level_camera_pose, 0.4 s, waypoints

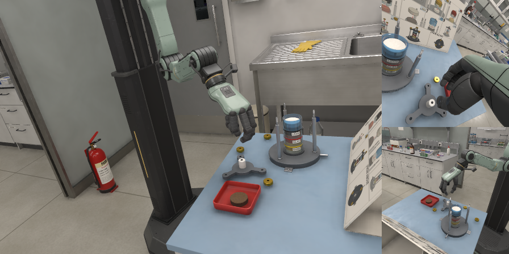R 77 426 845, 0 100 0, 45 0 -89, 26, tips 20 36 147, 30 80 149, 8 81 149, -13 48 79. Base. Camera 562, -8 40 91, 98 19 0
R519606461500600500545500411026t500500500i500500500m500500500r500500500 B500500500

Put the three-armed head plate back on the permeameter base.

R517622461500600500542500409032t499495502i500501501m500500501r500500502
